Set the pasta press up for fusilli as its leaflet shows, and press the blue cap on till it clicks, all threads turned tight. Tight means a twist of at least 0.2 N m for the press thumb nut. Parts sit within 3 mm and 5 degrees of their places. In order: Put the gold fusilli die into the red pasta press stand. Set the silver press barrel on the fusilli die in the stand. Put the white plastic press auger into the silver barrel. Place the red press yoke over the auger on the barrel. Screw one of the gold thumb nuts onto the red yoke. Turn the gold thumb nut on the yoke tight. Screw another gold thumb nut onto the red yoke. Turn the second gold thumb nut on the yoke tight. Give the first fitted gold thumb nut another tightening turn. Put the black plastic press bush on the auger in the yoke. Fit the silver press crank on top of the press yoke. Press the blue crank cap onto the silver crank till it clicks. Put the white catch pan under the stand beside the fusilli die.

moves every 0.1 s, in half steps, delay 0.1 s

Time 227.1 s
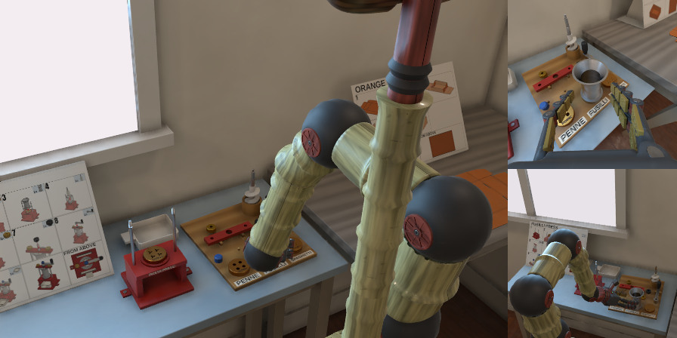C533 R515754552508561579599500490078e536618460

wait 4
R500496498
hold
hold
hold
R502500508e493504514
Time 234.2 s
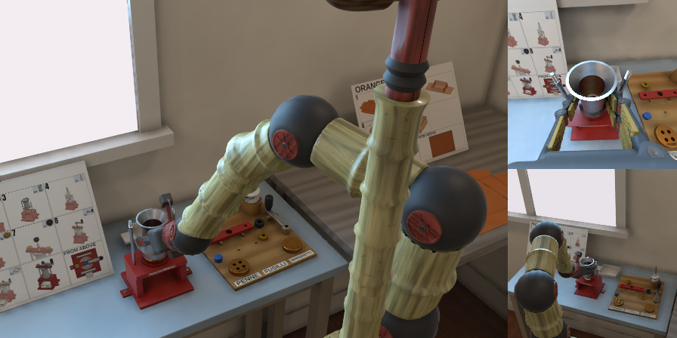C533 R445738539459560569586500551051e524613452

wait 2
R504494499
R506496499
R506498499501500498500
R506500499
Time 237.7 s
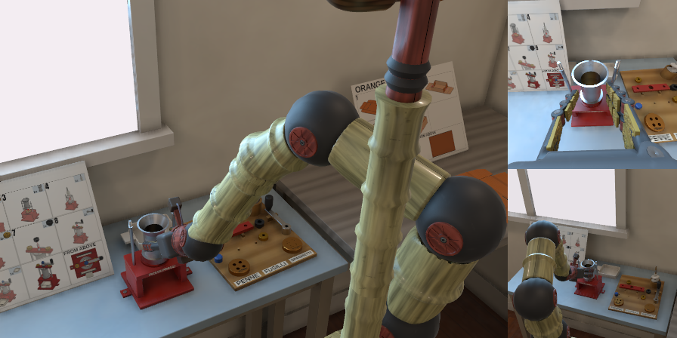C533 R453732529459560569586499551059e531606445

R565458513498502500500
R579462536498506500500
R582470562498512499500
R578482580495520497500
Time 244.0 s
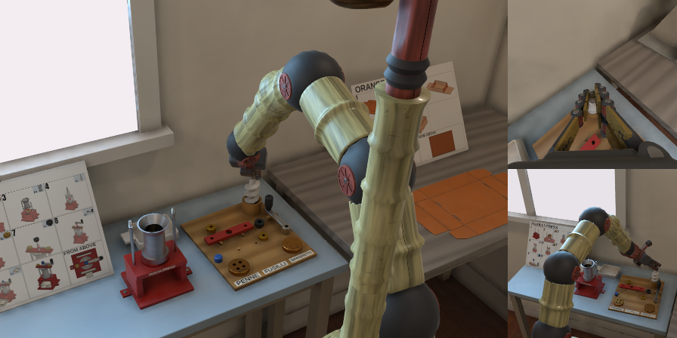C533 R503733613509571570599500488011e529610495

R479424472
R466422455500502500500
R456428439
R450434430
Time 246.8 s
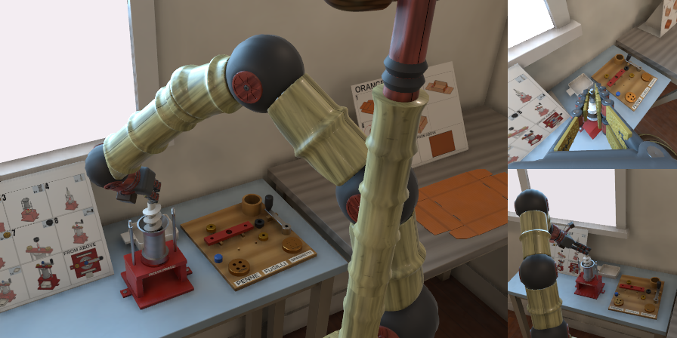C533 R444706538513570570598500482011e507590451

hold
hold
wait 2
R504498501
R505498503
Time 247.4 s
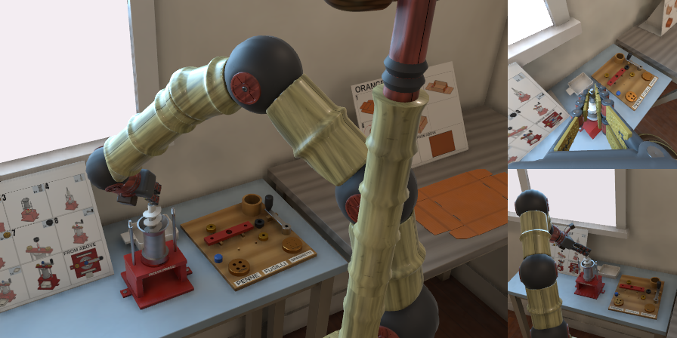C533 R444706538512571570598500482011e507590452

hold
hold
hold
R504498499
R504502499
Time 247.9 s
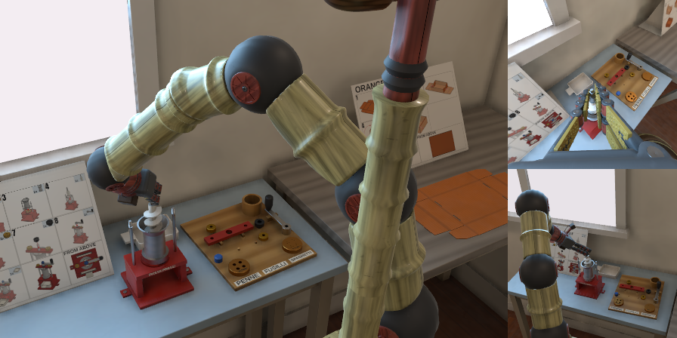C533 R445707539513571570598500482011e507590452

R504506499
R502508500
R502510500
R504508499
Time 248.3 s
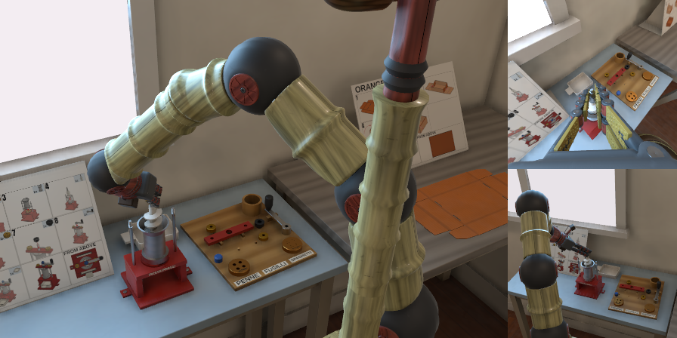C533 R445709539513571570598500482011e506591452

R504508499
R504508499
R504508499
R502508500
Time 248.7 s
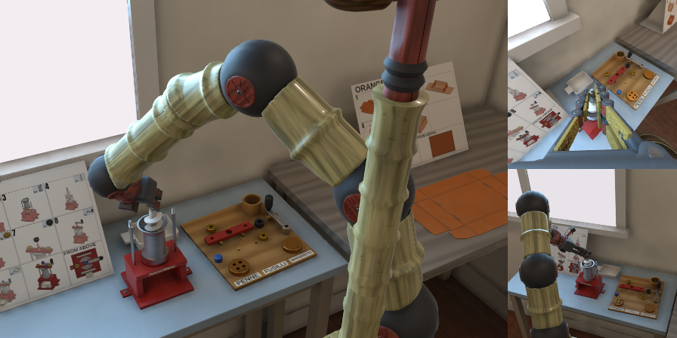C533 R445712539513571570598500482011e505593453

R502508500
R504508499
R504506501
R504508501
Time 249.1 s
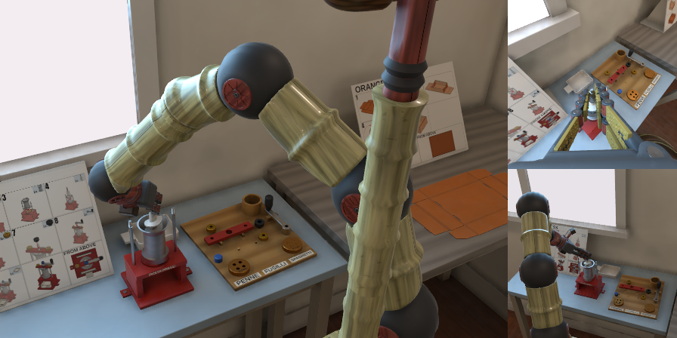C533 R445714539513570570598500482011e504594453

R502508500
R502508500
R504508499
R504508499
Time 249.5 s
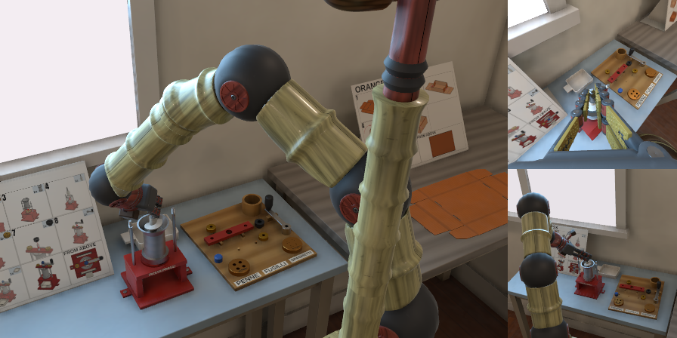C533 R445716539513571570598500482011e503595454

R504508499
R504508499
R504508499
R502508500
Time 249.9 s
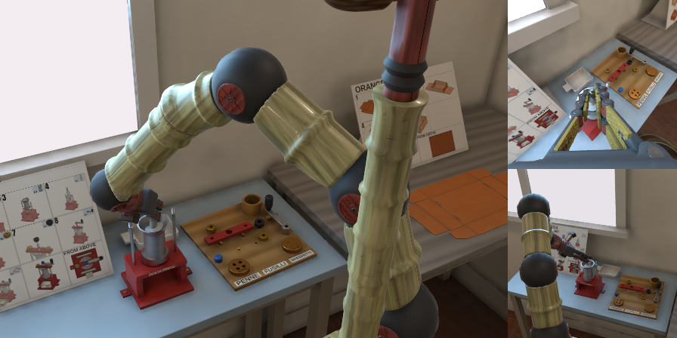C533 R445719539513571570598500482011e502596455

R502508500
R504508499
R504506499
hold
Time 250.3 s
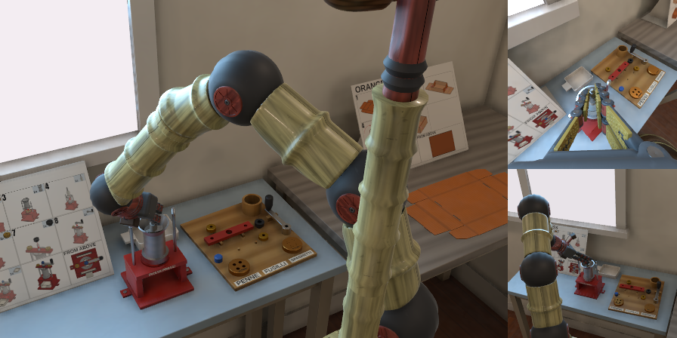C533 R445722539513570570598500482011e501598455

hold
R504498501500500500517
R502496501
hold
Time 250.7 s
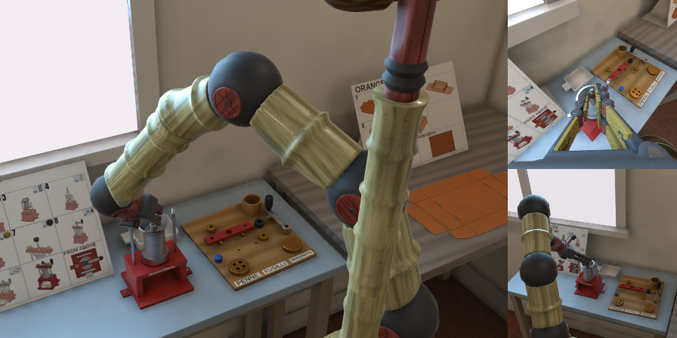C533 R445722539513570570598500482011e501598455

hold
hold
hold
R504496499
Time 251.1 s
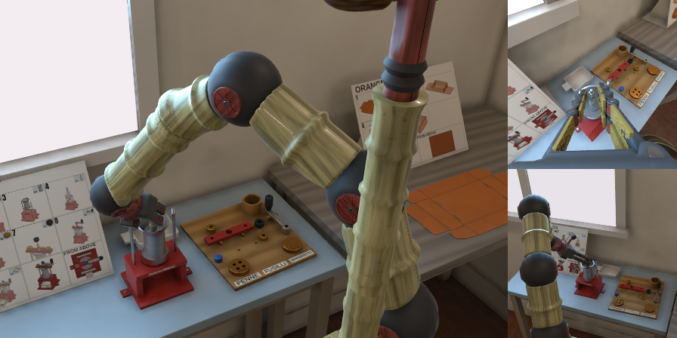C533 R445722539513570570598500482028e501598455

hold
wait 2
R503488497
R502478493
R501464487
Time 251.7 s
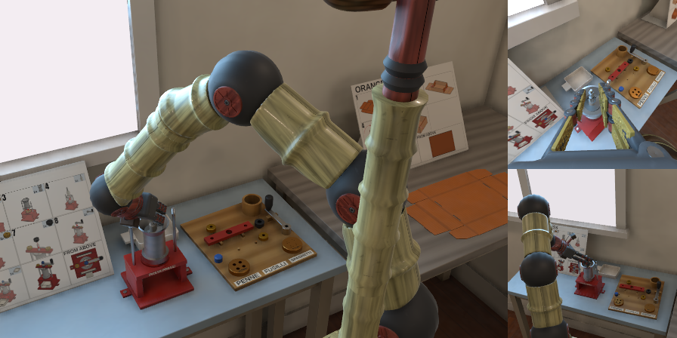C533 R444720538513570570598500482028e502596454

R502454483500500500516
R505448488
R514448497498502500500
R531452517494508501500
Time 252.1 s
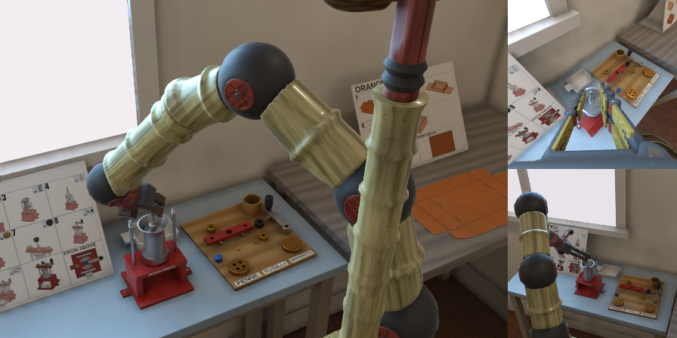C533 R445710536513571570598500482032e507591451

R549460539488512503500
R565478560479520507500
R575500570473528509500
R576524574469534510500
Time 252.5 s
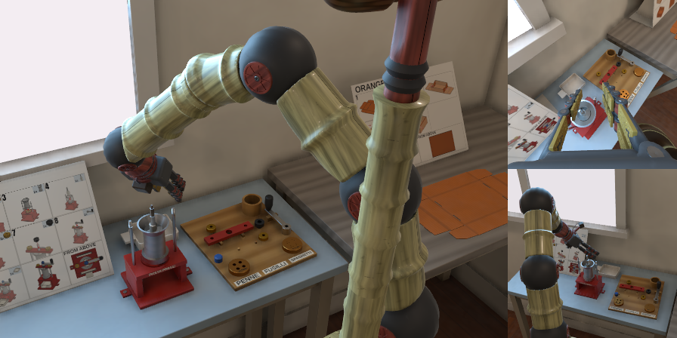C533 R455705545517578560596501471044e512588455

R574544572468536512500
R566562568469534516500
R561572563471534517500
R556578560474534519500
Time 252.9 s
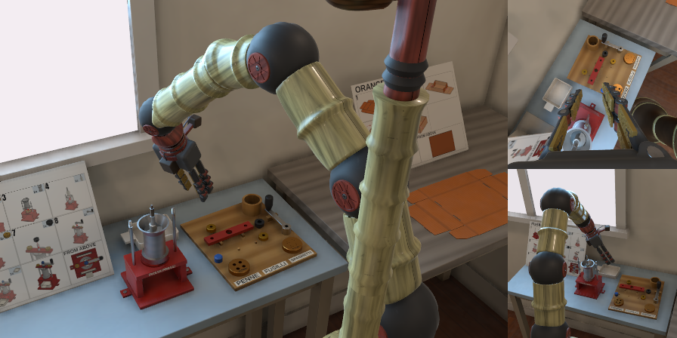C533 R471719562521593532584500445044e515595475

R554582559474534521500
R551584557475534523500
R549584558477534524500
R544588553481530523500
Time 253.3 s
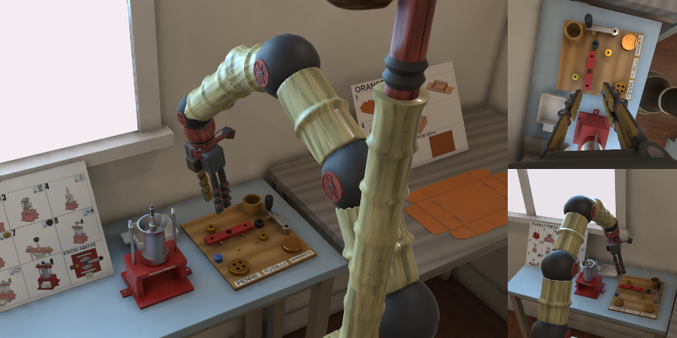C533 R480735573512599511569500428044e518604490

R540590546484526520500
R531586533491516515500
R520576522498508507500
R508554508500504502500
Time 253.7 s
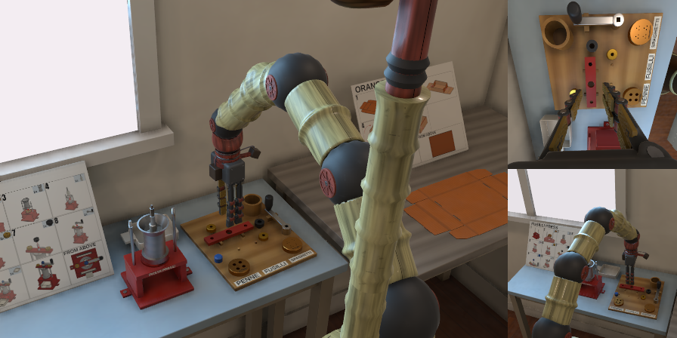C533 R488756584501600499556499417044e523622508

R501530498
R501510496
hold
hold
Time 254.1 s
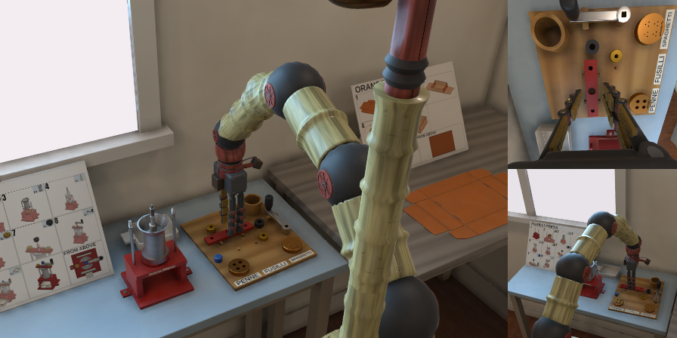C533 R489761584500600499556499417044e523625509

hold
hold
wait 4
R497496497
R497496495
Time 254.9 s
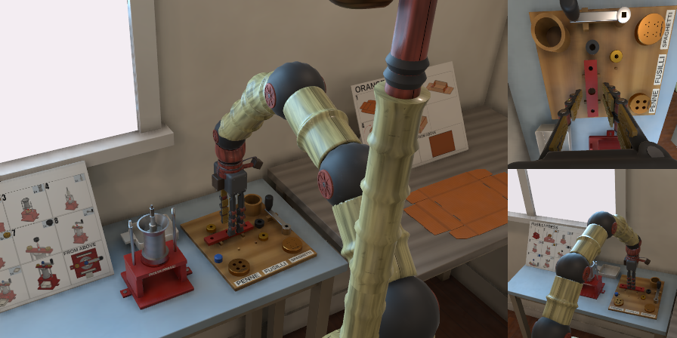C533 R489761584500600500556499417044e523625509

hold
hold
hold
R500502498
R497508497500500502500
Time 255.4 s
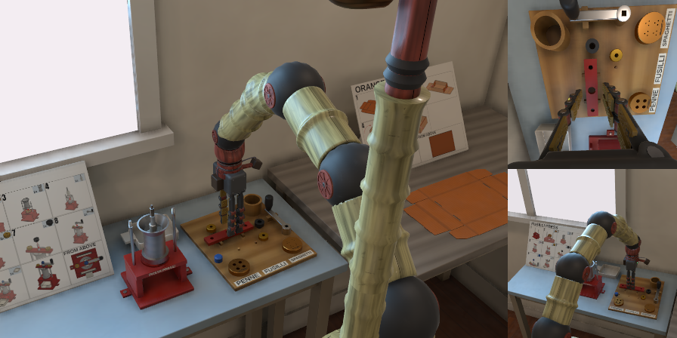C533 R488761584500600500556500417044e523625509

R497516495
R497520497
R499518496
R499512496
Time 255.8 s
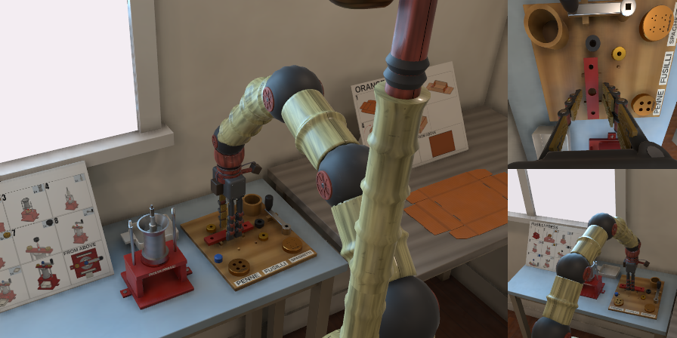C533 R488765583500600500556500417044e522628510

hold
hold
R501496498502500500460
R501496498502500500460
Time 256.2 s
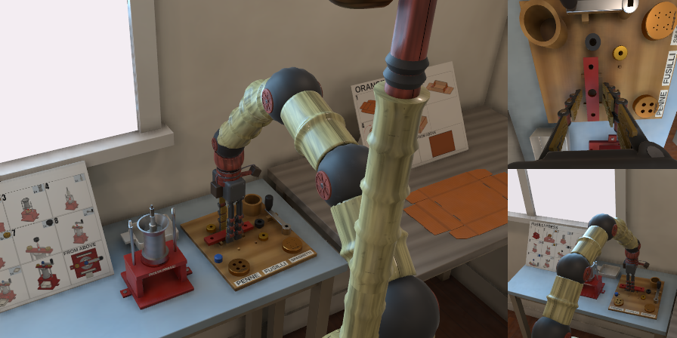C533 R488766583500600500556500417044e522628510

R500496498500500500460
hold
hold
R501496498500500500460
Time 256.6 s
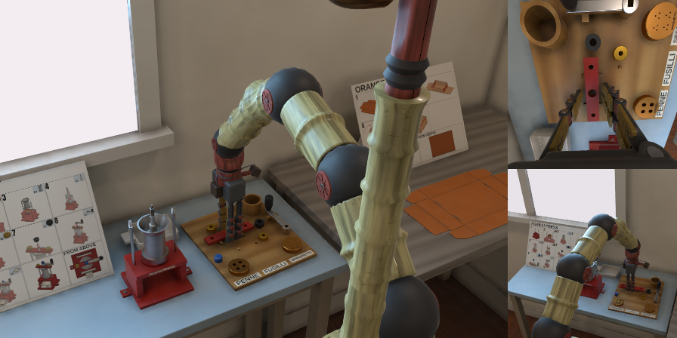C533 R488766583500600500556500417034e522628510

hold
hold
R499496496
hold
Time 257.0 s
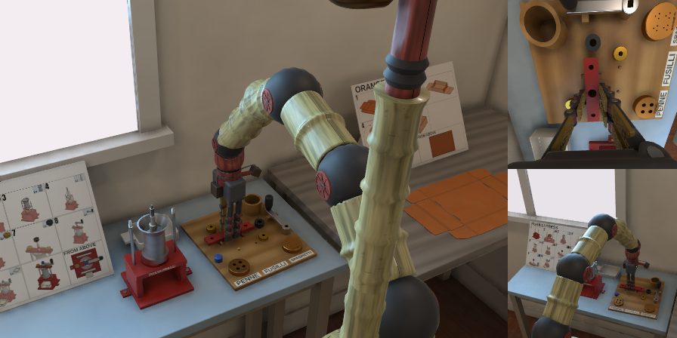C533 R488766583500600500556500417027e522628510

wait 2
R500486498
R497474497
R491448490
R484428484
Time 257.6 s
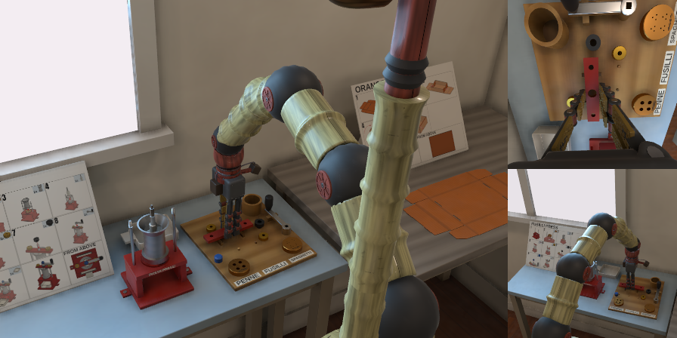C533 R487763583500600500556500417027e522627510

R471408476
R463402466
R455400462
R451402459
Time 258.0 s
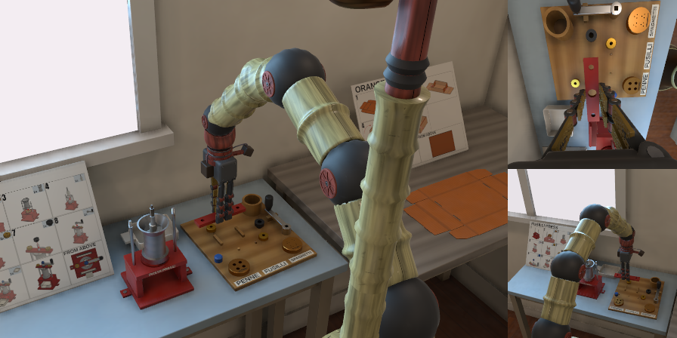C533 R479742577500600501556501417027e521612500

R450404457
R449404453
R451406451
R452406448500502500500
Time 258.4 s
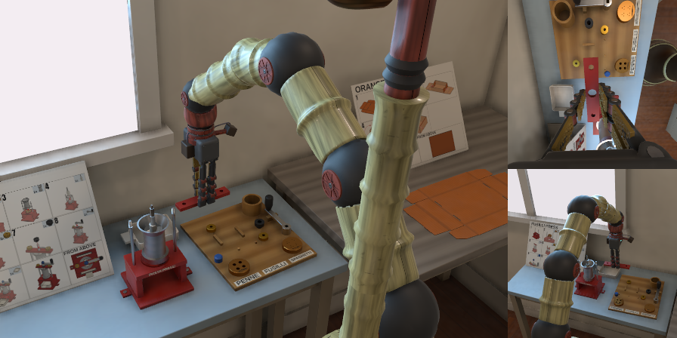C533 R469723567500600501556501417027e519602489

R454412441500504500500
R455418435498506500500
R452430425498506500500
R451444419
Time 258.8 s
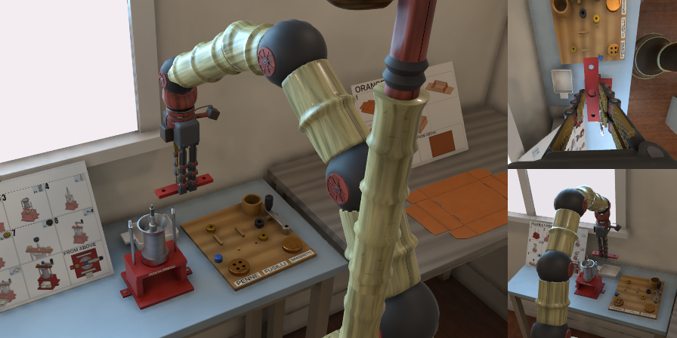C533 R460708556500600501553501415027e519595481

R452470415498502500500
R455492420498502500500
R466512436
R477518458
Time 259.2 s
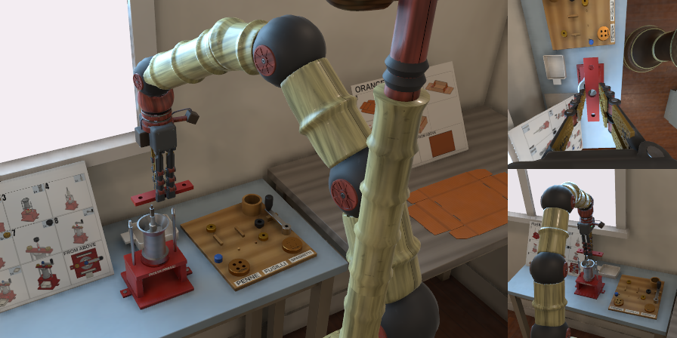C533 R450703539500600501552501414027e517589470

R489518480
R498512492
R503506497
hold
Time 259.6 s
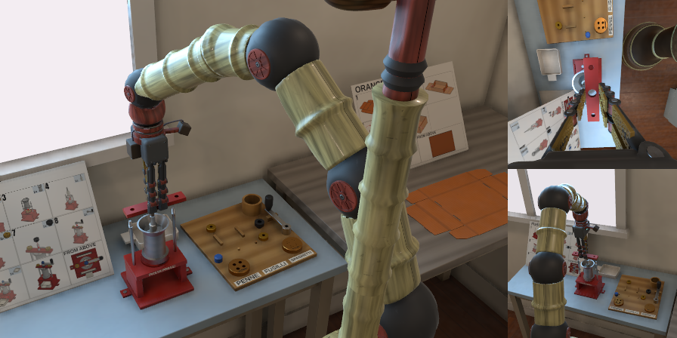C533 R447708535500600500552500414027e515590469

hold
R502496500
hold
hold
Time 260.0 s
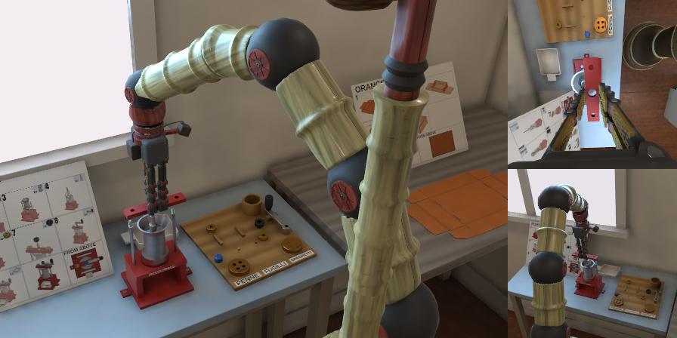C533 R447708534500600500552500414027e515590469

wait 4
R504498501
R507498502
hold
hold
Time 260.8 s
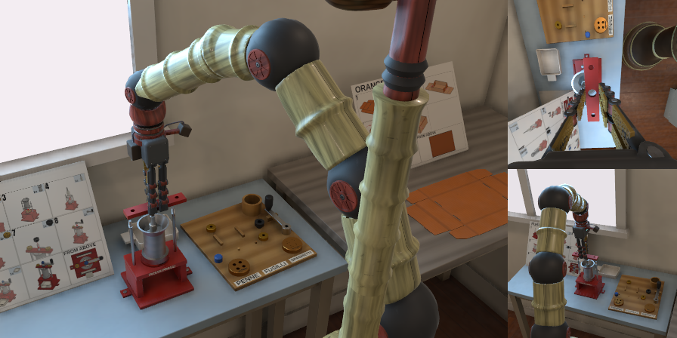C533 R447708535500600500552500414027e515590469

hold
R499496504
R496496509
R492500516500502500500
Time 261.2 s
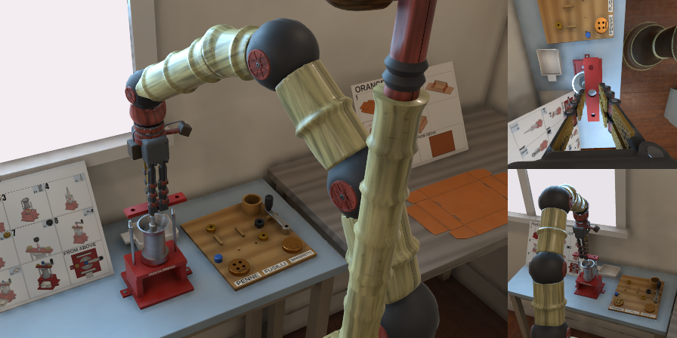C533 R447708536500600500552500414027e514591470

R490504519
R491510515
R494516510502500500500
R499520502
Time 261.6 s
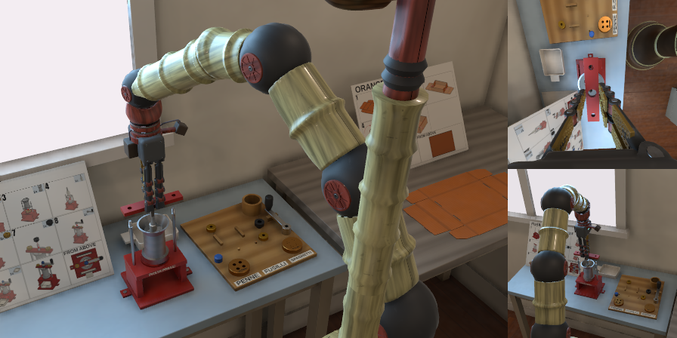C533 R444711539500600500551500414027e511594473

R502520500
R504516499
R504510501
R504502501
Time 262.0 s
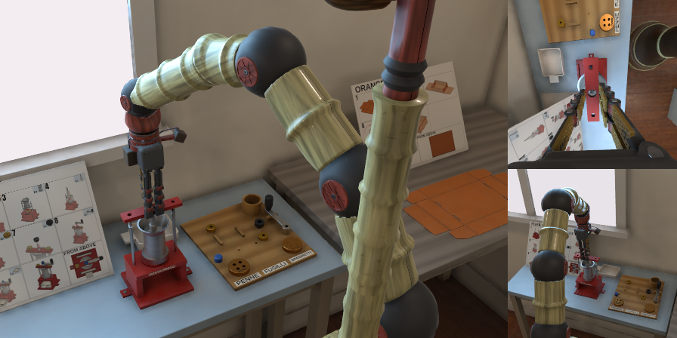C533 R444715539500600501551500414027e510595473

hold
hold
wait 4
R504498499
R504500499498498500500
